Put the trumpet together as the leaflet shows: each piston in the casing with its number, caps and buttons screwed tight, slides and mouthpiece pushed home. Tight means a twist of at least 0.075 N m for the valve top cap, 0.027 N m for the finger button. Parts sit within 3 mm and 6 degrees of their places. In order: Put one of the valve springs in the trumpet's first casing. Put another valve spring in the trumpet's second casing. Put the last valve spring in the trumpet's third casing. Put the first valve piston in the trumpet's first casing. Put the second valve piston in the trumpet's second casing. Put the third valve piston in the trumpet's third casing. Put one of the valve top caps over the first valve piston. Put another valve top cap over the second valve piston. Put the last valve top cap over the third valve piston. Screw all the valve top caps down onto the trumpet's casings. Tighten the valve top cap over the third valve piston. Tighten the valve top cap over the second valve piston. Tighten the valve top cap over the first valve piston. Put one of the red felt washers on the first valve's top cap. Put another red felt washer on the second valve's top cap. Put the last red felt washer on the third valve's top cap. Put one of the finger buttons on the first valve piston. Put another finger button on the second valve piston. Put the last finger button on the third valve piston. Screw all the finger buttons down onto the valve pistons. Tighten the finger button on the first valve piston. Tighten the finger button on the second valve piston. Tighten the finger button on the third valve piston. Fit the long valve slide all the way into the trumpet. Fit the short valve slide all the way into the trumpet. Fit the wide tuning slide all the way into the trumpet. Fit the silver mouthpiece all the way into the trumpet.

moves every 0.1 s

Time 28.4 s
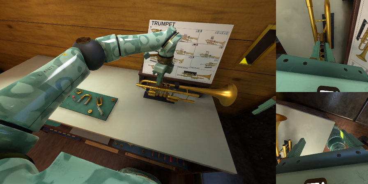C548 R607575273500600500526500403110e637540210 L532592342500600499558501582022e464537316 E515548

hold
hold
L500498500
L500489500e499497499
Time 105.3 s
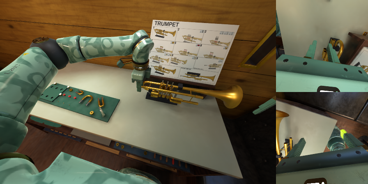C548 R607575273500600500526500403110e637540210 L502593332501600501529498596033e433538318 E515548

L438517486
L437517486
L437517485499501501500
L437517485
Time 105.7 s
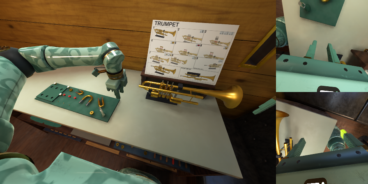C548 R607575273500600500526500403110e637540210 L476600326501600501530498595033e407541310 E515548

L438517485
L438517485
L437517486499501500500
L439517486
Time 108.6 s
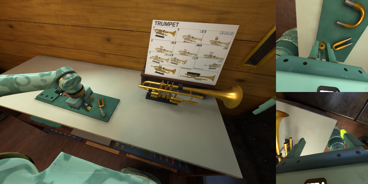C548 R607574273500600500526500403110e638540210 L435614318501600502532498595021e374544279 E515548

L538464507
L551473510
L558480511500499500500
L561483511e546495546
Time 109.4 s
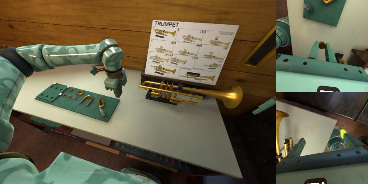C548 R607575273500600500526500403110e637540210 L478596325500600500530500595021e410540311 E515548

L561483511
L561484511
L562483512
L562483512500499499500
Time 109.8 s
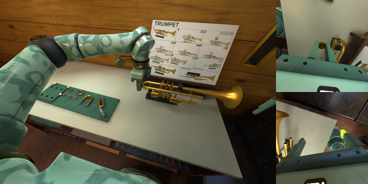C548 R607575273500600500526500403110e637540210 L508588330500600500529500596021e436536318 E515548

L562483512
L560484512
L556485512
L543493509502499499500
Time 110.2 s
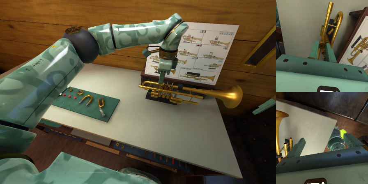C548 R607575273500600500526500403110e637540210 L534581335500600499528501596021e464530315 E515548

L527501506
L511503504
hold
hold
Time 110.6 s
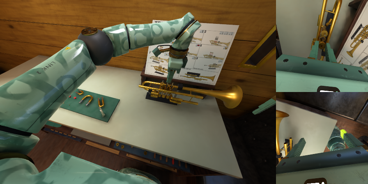C548 R607575273500600500526500403110e637540210 L541582336500600500528499596021e472530312 E515548

hold
L500500501
L500501503
L500502502
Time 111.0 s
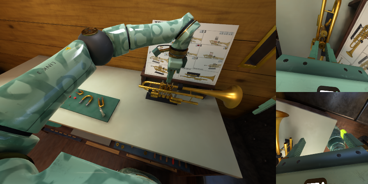C548 R607575273500600500526500403110e637540210 L541582337501600500528499596021e472531312 E515548

L499503500
L499503500
L499503500
L500504500
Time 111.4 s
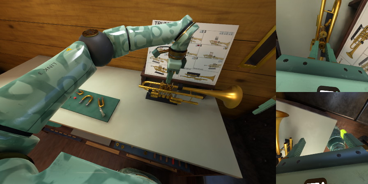C548 R607575273500600500526500403110e637540210 L541583337501600500528499596021e472532312 E515548

L500504500
hold
hold
L499500499
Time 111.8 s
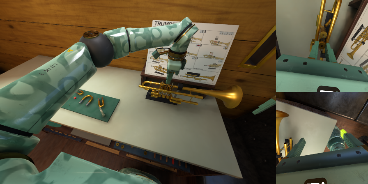C548 R607575273500600500526500403110e637540210 L541585337501600501528499596021e472532312 E515548

hold
hold
L500508500
L500516500
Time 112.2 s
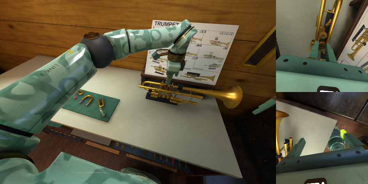C548 R607575273500600500526500403110e637540210 L541587337501600500528500596021e472533312 E515548

L500517500
L500512500
L499506499
L500501500501500500510
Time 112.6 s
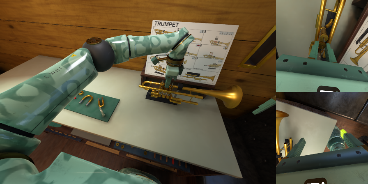C548 R607575273500600500526500403110e637540210 L541591337501600500528500596021e472536313 E515548

L500501500500500500509
hold
hold
L499497500
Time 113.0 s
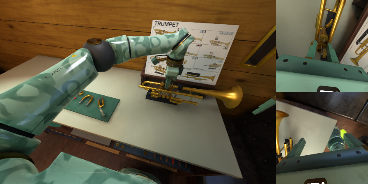C548 R607575273500600500526500403110e637540210 L541592337501600500528500596030e472537313 E515548

L499487500e500496500
L496479500
L477486503500500500503
L455499507500501500500
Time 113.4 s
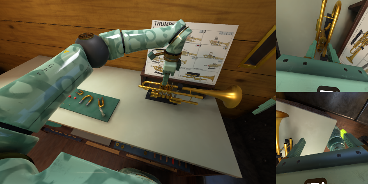C548 R607575273500600500526500403110e637540211 L535586338501600501528499596033e467534314 E515548

L442508509
L438512509
L437513509
L438513509e443510500
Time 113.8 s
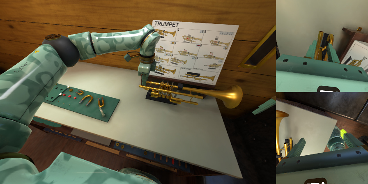C548 R607575273500600500526500403110e637540210 L509591343501600501528499596033e442536319 E515548

L438513509500501501500
L438514510
L438514509
L437514509
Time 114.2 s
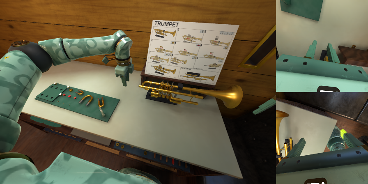C548 R607575273500600500526500403110e637540210 L483597347501600502529498596033e419539315 E515548

L438513509
L438513509499501500500
L439513509
L439513510
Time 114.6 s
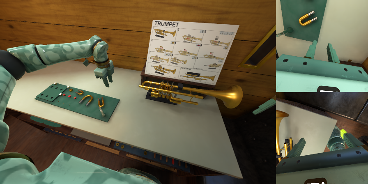C548 R607575273500600500526500403110e637540210 L456602352501600501530499595033e401541307 E515548

L439512510
L439512510
L439512509
L439513509
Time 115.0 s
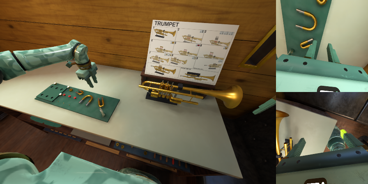C548 R607575273500600500526500403110e637540210 L429608357501600501530499595033e389542298 E515548

L439513509
L440512510501501500500
L439512510
L440512510
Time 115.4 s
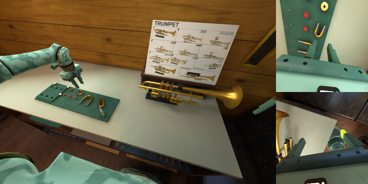C548 R607575273500600500526500403110e637540210 L406613361501600501531498595033e384544292 E515548

L441512510500500501500
L444512510
L459515507
L478516504501501501500
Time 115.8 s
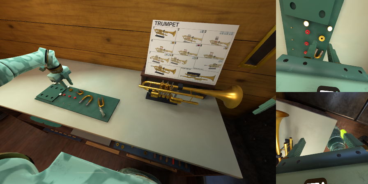C548 R607574273500600500526500403110e638540210 L383620365501600501531499595033e386547294 E515548

L492511502
hold
hold
hold
hold
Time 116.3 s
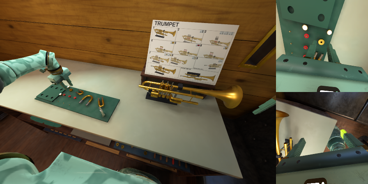C548 R607575273500600500526500403110e637540210 L382622366500600501532499595033e386548294 E515548

hold
hold
L501499500
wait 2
L500500500
hold
L500503499
L500508498
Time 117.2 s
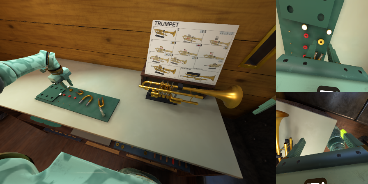C548 R607575273500600500526500403110e637540210 L382623366500600501532499595033e387549294 E515548

L500511498
L500511499
L500509500
L500508500
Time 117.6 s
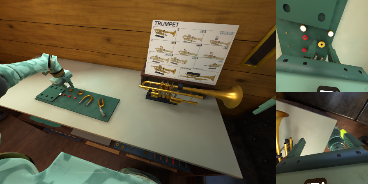C548 R607575273500600500526500403110e637540210 L382627365500600501532499595033e387551295 E515548

L500506499
hold
L500500500500500500481
hold
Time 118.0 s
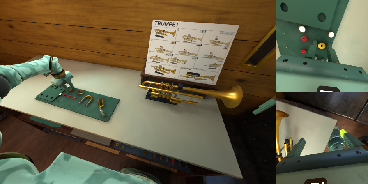C548 R607575273500600500526500403110e637540210 L382629365500600501532499595030e388552295 E515548

hold
hold
L502494499
L506484498500500500490
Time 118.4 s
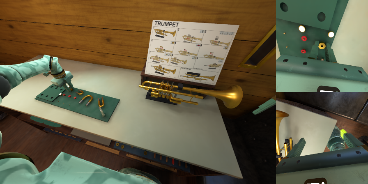C548 R607575273500600500526500403110e637540210 L382628365500600501532499595021e388551295 E515548

L520478496
L541479492
L556481489
L562481489499499499500
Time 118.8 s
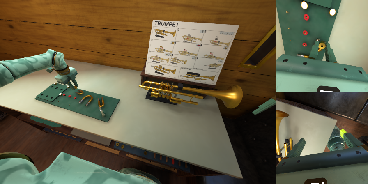C548 R607575273500600500526500403110e637540210 L398619362500600502532498595021e384546292 E515548

L563482489499499499500
L564482489
L564481489
L564481489
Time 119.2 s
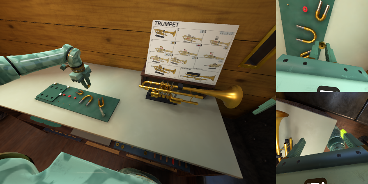C548 R607575273500600500526500403110e637540210 L425611357500600501531499595021e387544295 E515548

L563481489500499500500
L564481489
L563482489
L564482489
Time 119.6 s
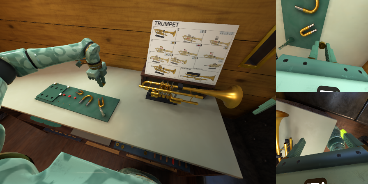C548 R607575273500600500526500403110e637540210 L452603352500600501530499595021e397542304 E515548

L563481490
L563481489
L563481489499499499500
L562481489
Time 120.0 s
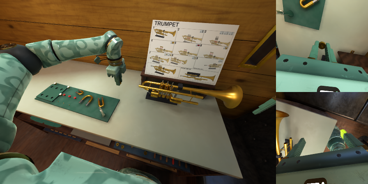C548 R607575273500600500526500403110e637540210 L479595347500600501530499596021e414540313 E515548

L562481489
L562481489501500500500
L563481489
L563481489
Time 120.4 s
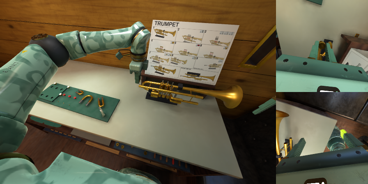C548 R607575273500600500526500403110e637540210 L506587342500600500529500596021e437535318 E515548

L563481489500499499500
L563481489
L562482489
L562482490
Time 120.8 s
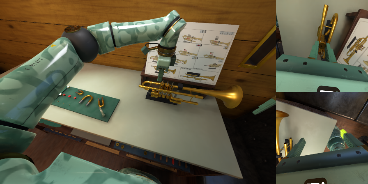C548 R607575273500600500526500403110e637540210 L533580337500600499528501596021e464530315 E515548

L549492492
L527509496
L510516500501500499500
hold
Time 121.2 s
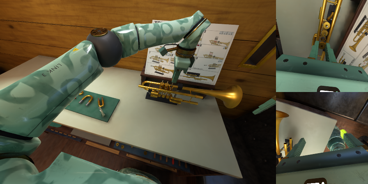C548 R607575273500600500526500403110e637540210 L548581334500600500528500596021e479530309 E515548

hold
L499500499
L499500499
hold
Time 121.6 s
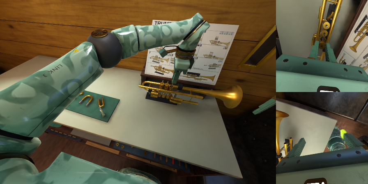C548 R607575273500600500526500403110e637540210 L548582334500600500528500596021e479531309 E515548

hold
hold
L499499500
hold
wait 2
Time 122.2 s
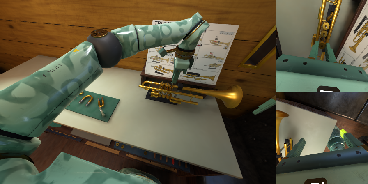C548 R607575273500600500526500403110e637540210 L547581335500600500528500596021e479531309 E515548

L500500500
L500501501
L500502501
L500503500
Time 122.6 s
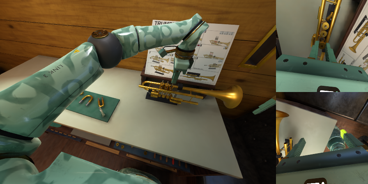C548 R607575273500600500526500403110e637540210 L547582335500600500528500596021e479531309 E515548

L499503500
L499503500
L500504500
L500504499
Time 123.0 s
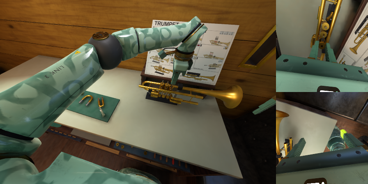C548 R607575273500600500526500403110e637540210 L547584335500600500528500596021e479532309 E515548

hold
hold
hold
L500508500
L500517500
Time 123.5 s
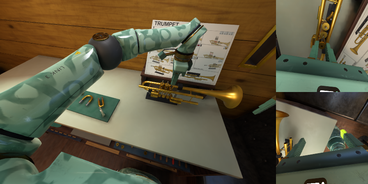C548 R607575273500600500526500403110e637540210 L547586335501600500528500596021e479533309 E515548

L499517499
L499512500
L499506500
L500502499500500500510
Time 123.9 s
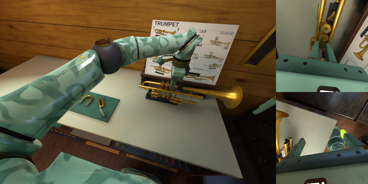C548 R607575273500600500526500403110e637540210 L547591335501600500528500596021e479536310 E515548

L500500500500500500505
hold
hold
hold
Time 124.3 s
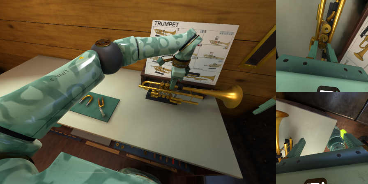C548 R607575273500600500526500403110e637540210 L547592335500600500528500596026e479537310 E515548

L500499501
L500499502
L495499504
L489499505
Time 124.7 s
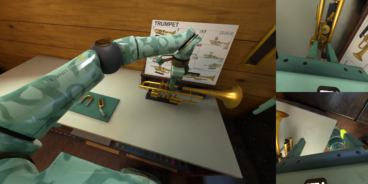C548 R607575273500600500526500403110e637540211 L546591336500600500528500596026e478536310 E515548

L479499508
L471500510
L468500511e468503512
L469500510
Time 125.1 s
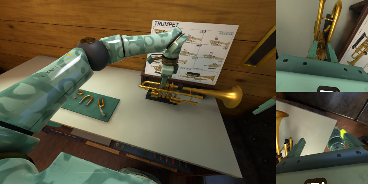C548 R607575273500600500526500403110e637540210 L535592340501600500528500596027e467537315 E515548

L479500503
L491500495
L510500490
L524499490
